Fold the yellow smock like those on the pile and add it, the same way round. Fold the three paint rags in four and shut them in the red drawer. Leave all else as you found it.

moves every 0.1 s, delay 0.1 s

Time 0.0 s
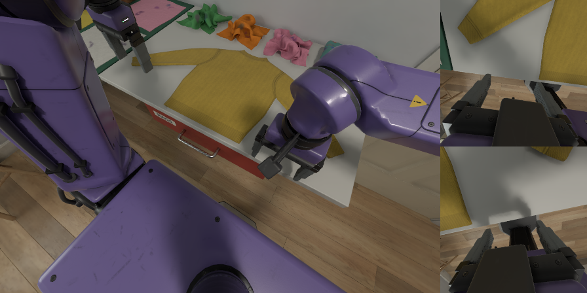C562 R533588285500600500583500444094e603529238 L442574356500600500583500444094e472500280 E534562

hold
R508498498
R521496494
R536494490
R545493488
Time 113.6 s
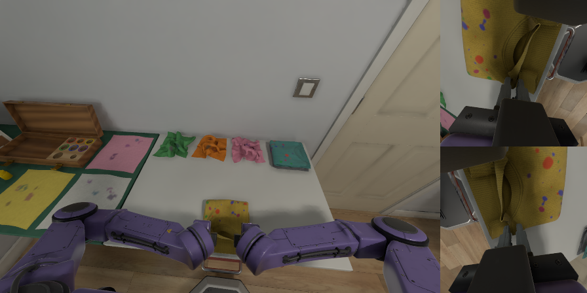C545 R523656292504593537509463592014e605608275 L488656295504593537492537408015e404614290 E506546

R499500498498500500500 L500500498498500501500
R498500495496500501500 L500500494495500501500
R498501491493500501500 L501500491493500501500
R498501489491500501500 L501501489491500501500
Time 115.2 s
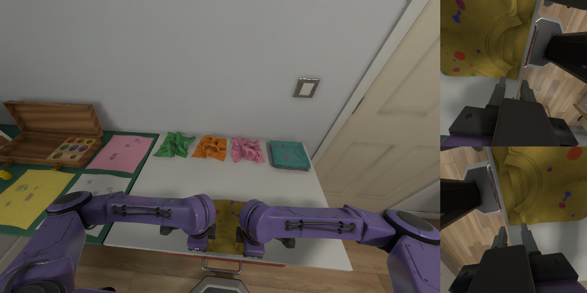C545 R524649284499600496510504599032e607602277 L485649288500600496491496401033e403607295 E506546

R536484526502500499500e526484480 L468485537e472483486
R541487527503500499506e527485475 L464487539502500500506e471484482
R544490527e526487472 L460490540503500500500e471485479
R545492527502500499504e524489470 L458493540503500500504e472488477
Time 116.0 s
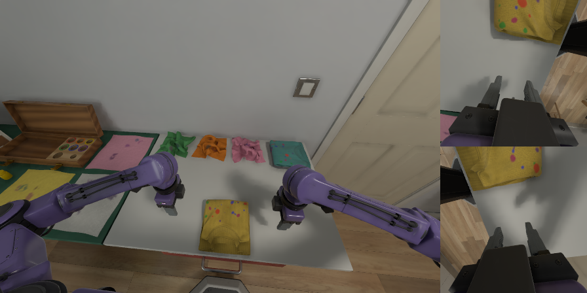C545 R551640301500600499510501600050e625592259 L461641313500600499490499400050e383596282 E506546

R505500503
hold
hold
R489500496 L511501493
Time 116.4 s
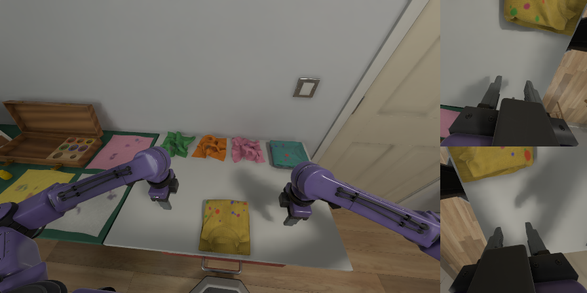C545 R557640304500600500509500600050e626591257 L456640318500600500490500400050e382595280 E506546

R477501493e491507514 L523501486e511509512
R468502491501500500500e486510521 L532502481501500500500e516512516
R464503490e483511524 L534503480e518514517
R463505489e481510525 L535504478501500499500
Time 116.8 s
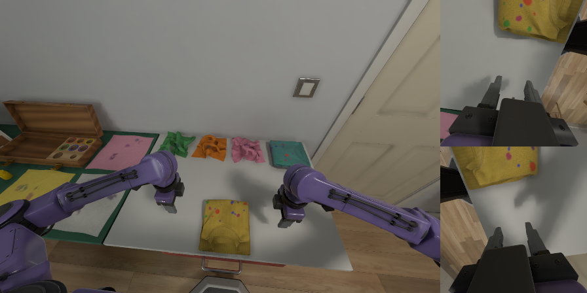C545 R551641302500600500509500600050e624593261 L462641314500600500491500400050e385597284 E506546

R462506488501500500497e480511525 L536506477501500499497
R464508488502500500497 L535508477
R466510488 L533510477501500500500
R469513488 L530512478502500500500
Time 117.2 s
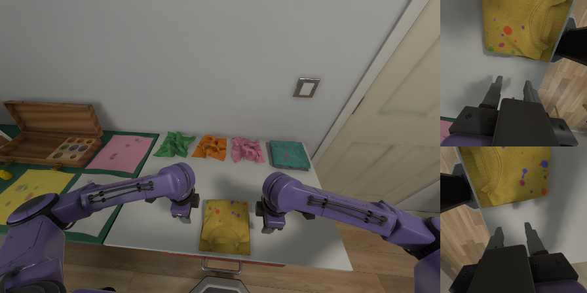C545 R537643298501600502510498600047e616596271 L475643306500600502491502400047e394602290 E506546

R472515488501500501500e480514513 L526514479e523515509
R477516488e483516508 L521515481
R482516488502500501500e486516504 L517516482501500499500
R488517489e491513501 L512516485
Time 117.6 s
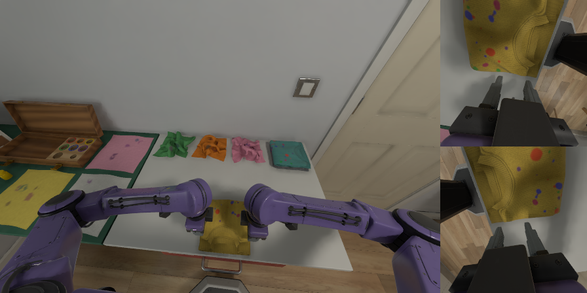C545 R526648294501600503510497599047e608601277 L485648298500600503491503401047e402607294 E506546

R492517490502500500500e494512498 L507517486501500499500
R496519490e496512495 L503519489
R497521491e498514492 L500522490501500500500
R499523492e500514491 L499524492
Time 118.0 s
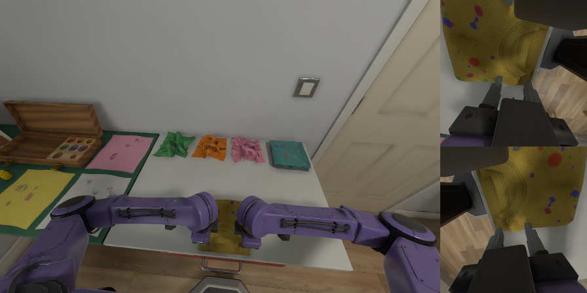C545 R523655290501600505510495599047e605606277 L488654293501600505491505401047e405612293 E506546

R500521494e500513491 L499522493
R501514497 L500515496
R500507498500500500497 L500507498500500500497
R500506499499500500496
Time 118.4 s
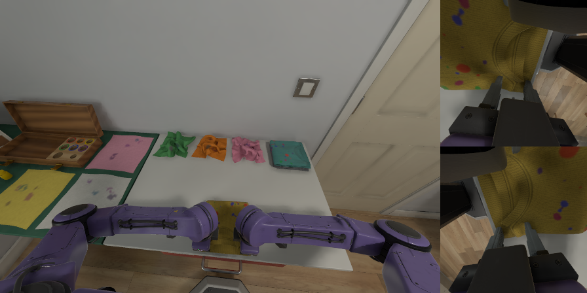C545 R522661288501600506510494599047e605610274 L488661291501600506491506401047e404616290 E506546

hold
R501505500499500500503
hold
hold
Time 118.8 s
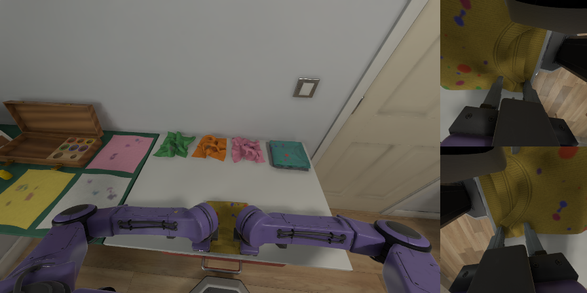C545 R522661288500600506510494599045e605610274 L488661291501600506491506401044e404616290 E506546

hold
hold
R501505502499500499497 L500505501499500500497
R501504503499500499490 L500504502499500500490
R501504504 L500504503
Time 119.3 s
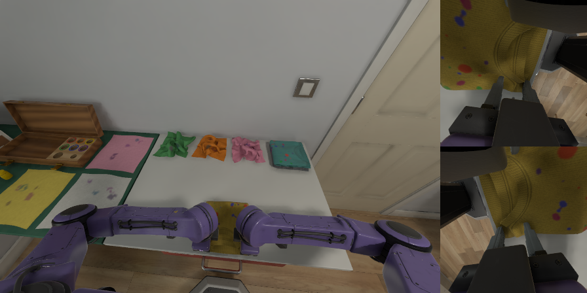C545 R522661289500600506509494599036e605610274 L488661291501600506491507401035e404616290 E506546

R501504503499500500495 L499504503498500501496
R501504504 L500504504
R501504503499500500493 L500504504499500501493
R501504504 L500504505
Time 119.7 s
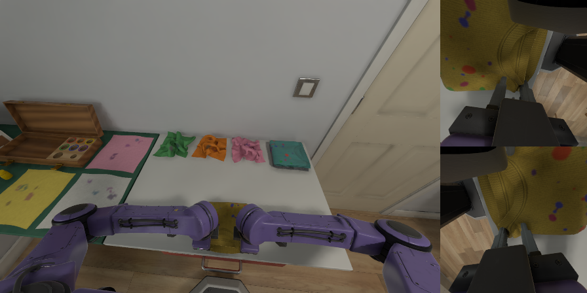C545 R522661289500600506509494599031e605610275 L488661292501600506491506401031e404616290 E506546

R501504504499500500494 L499504504499500500494
R501504504 L499504504
R501504504499500500493 L499504504499500500494
R501504504 L500504505
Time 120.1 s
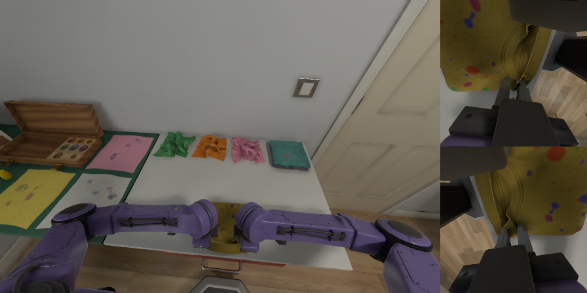C545 R523661291500600506509494599015e605609275 L488661293501600506491506401015e404615291 E506546

R501504505499501499494 L500504505499500501494
R501504505 L500504505
R501505505499500499495 L500505505499500501495
R501505505500500500495 L500505505500500500495
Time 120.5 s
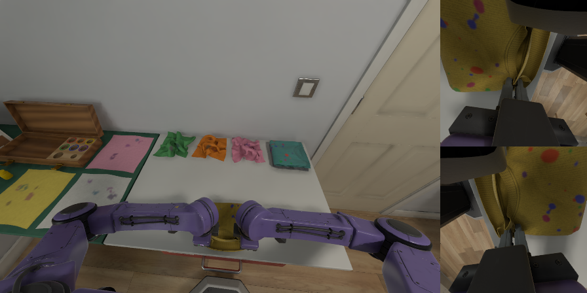C545 R523661292501600506510494599005e605609275 L489661294501600505490505401006e405615291 E506546

R501505505 L499505505
hold
hold
R501505503499500500490 L499505504499500501490
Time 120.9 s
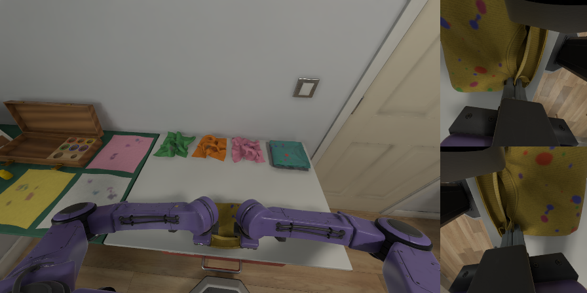C545 R523661293500600506510494599005e605609276 L489661295501600506490506401006e404615291 E506546

hold
hold
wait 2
R501503503 L499503503
R501496504500500499500 L499496505501500501500
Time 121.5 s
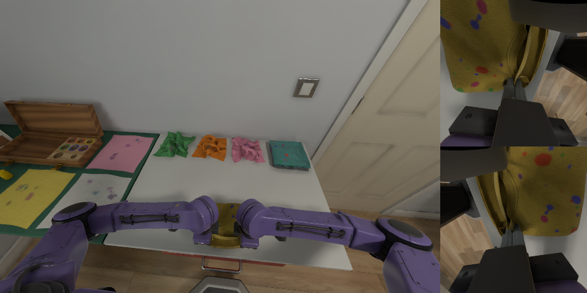C545 R523661293500600505509495599004e605609275 L489661295501600505490505401005e405615291 E506546

R501488506501500499500e499495504 L499488507e501495505
R501479509502500499500e499490506 L500479510502500500500e502490508
R501472510503500499500e500486508 L501472511502500500500e502486511
R501469512e500482511 L501470513502500500500e503483513
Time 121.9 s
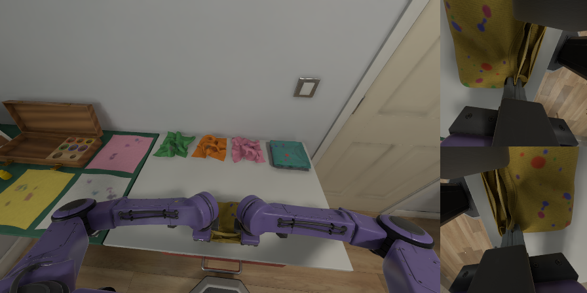C546 R523657293501600506509494599004e605607276 L488657296501600506490506401005e405613292 E506546

R501470515e500481511 L501470516502500500500e504482514
R502472518e500482510 L502472519e504482513
R502474520 L502474521e504483512
R502478520 L502478520e504486510
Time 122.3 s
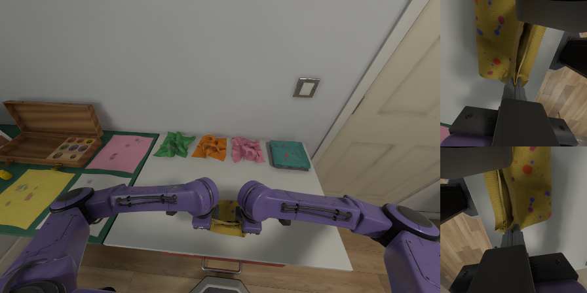C545 R524645300501600508509492599004e605600280 L489645303501600509490509401005e406607297 E506546

R501483518 L502482517
R501490512 L501489511
R500495506501500500500
hold
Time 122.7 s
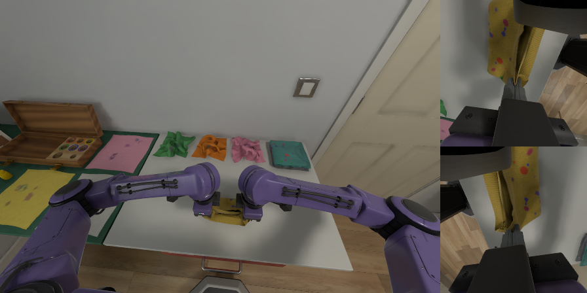C545 R524639305501600508509492599004e605596282 L490639309501600509490509401005e407602300 E506546

L500500500
hold
hold
hold
R501495507 L500495508499500500500
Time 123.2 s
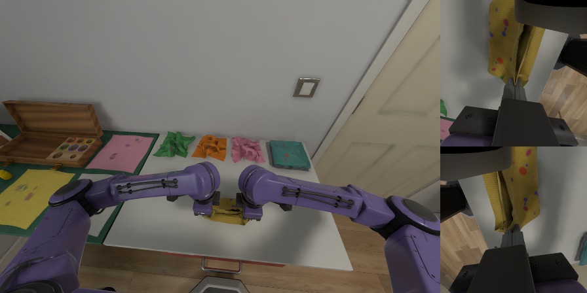C545 R524639306501600509509491599004e605596282 L490639309501600509490509401005e407602300 E506546

R502489515499500500500 L501489516
R503482523498500500500 L502482523499500500500
R503479525e496489506 L502479525499500500500e506487508
R503475524498500501500 L501475524498500500500e508484509
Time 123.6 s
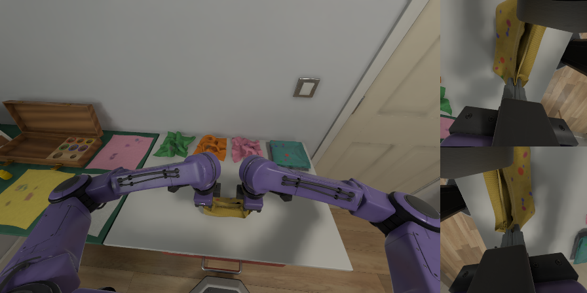C545 R525635311501600507509493599004e604593284 L490635315501600507490507401005e408599302 E506546

R502472521 L501472521498500500500e507483509
R502469518498500500500 L501468518498500500500e507478510
R501467516497500500500 L501466516497500500500e506476509
R501466513497500500500 L501466513497500501500e507474509
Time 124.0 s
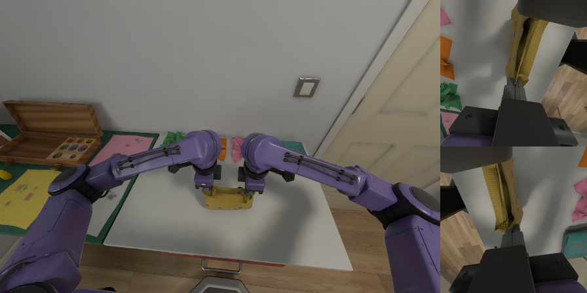C545 R526624319500600505509495599004e602588286 L491624322501600504491504401005e410593305 E506546

R501467510497501500500 L501467510497500501500
R501469507 L501470507
R501473504498500500500 L500473504498500500500
R500483502 L500483502
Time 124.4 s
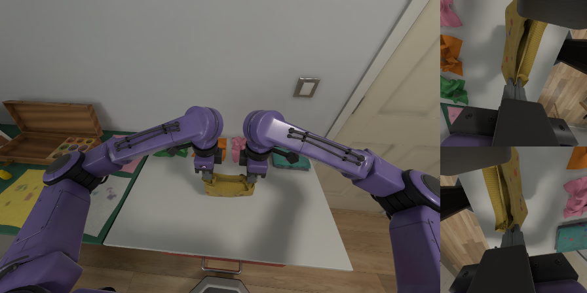C546 R526613322500600501510499599004e600578289 L491613326500600501491501400005e413583308 E506546

hold
L500499500
R500500500
hold
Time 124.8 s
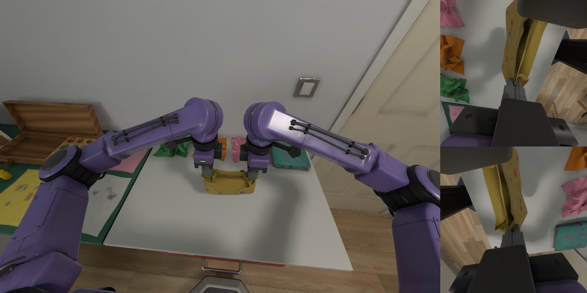C545 R526609323500600500509500600004e600575289 L491609326500600500490500400005e413579308 E506546

hold
hold
hold
B500500496
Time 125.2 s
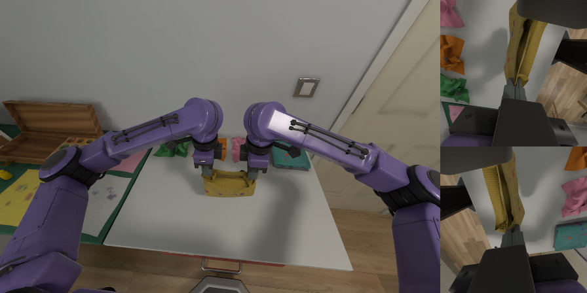C545 R526609323500600500509500600004e600575289 L491609326500600500490500400005e413579308 E506546

B500500487
B500500475
B500500463
R502500499 L502500500 B500500453
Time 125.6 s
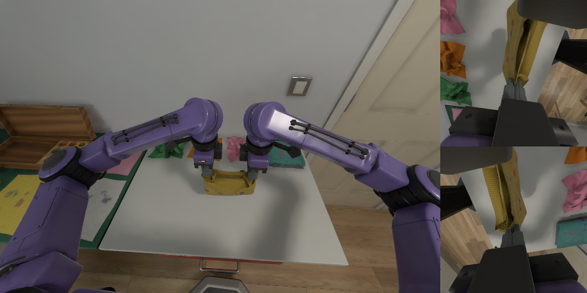C545 R526609323500600500509500600004e599575290 L491609326500600500490500400005e412579307 E506546

L502500500 B500500443
R502500499 B500500436
R501499500500501500500 L501499499 B500500429
R501499500 L501499499 B500500424
